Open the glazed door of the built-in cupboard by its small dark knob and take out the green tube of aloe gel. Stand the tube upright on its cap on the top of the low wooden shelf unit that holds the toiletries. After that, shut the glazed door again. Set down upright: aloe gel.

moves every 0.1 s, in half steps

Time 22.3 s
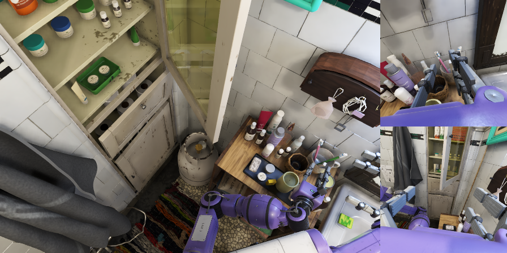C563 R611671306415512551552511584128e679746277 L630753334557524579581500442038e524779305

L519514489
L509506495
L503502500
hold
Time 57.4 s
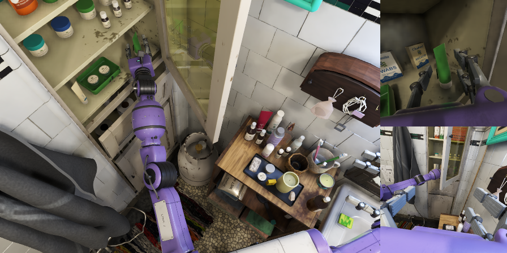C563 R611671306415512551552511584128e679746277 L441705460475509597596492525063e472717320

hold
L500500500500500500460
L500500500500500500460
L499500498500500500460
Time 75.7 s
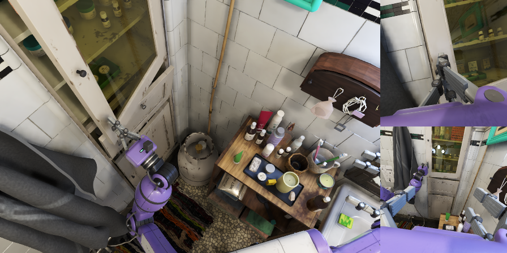C563 R611671306415512551552511585128e679746277 L432684355429466562566500575000e446779288

L437502531
L441500530
L448500529
L456502525
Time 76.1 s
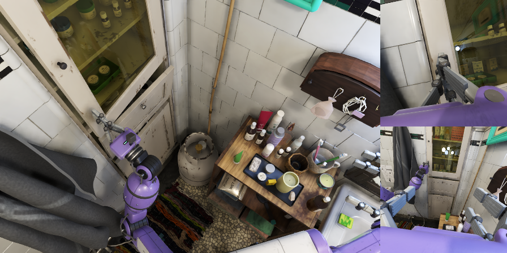C563 R611671306415512551552511584128e679746277 L419684362429466562566500575000e441777285

L463502524e496498498
L469500522
L475500519
L478500514
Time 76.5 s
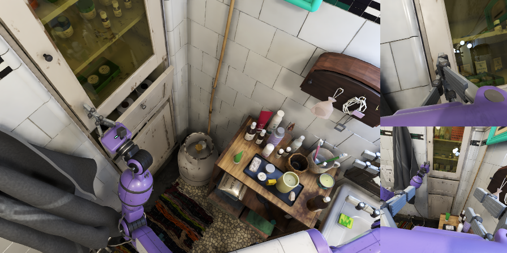C563 R611671306415512551552511584128e679746277 L411684367429466562566500576000e440776285

L485502510
L492500507
hold
hold
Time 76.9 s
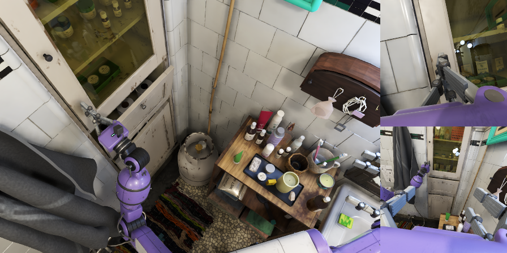C563 R611671306415512551552511584128e679746277 L409684368429466562566500575000e439776285

hold
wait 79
L503500497
L509502492500500500530
L521502484
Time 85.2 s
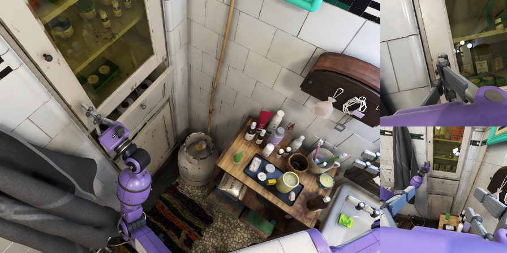C563 R611671306415512551552511584128e679746277 L411685367429466562566500575000e440776285

L534502475500500500540
L549506465500500500540
L560508459500500500540e517520501
L558508457500498500538e520520504
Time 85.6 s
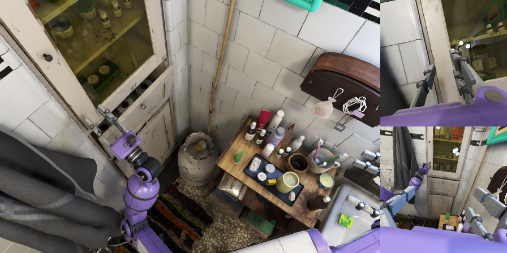C563 R611671306415512551552511584128e679746277 L422686359429466562566500575050e442779284

L552506463e517514504
L537504473e511510504
L524502482
L512502492
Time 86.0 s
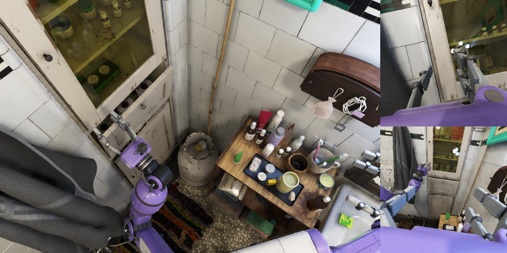C563 R611671306415512551552511584128e679746277 L429687353429466562566500576060e444781285

hold
hold
hold
hold
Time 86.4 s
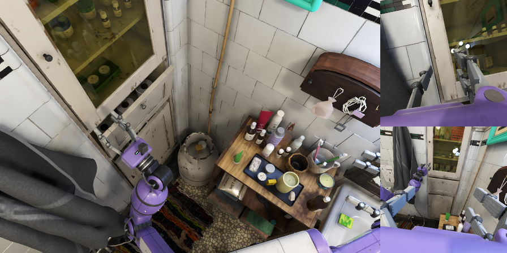C563 R611671306415512551552511584128e679746277 L429687353429466562565500576060e444781285

hold
hold
hold
hold
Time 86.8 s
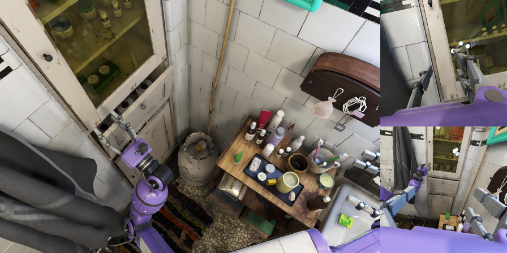C563 R611671306415512551552511584128e679746277 L429687353429466562565500576060e444781285

done
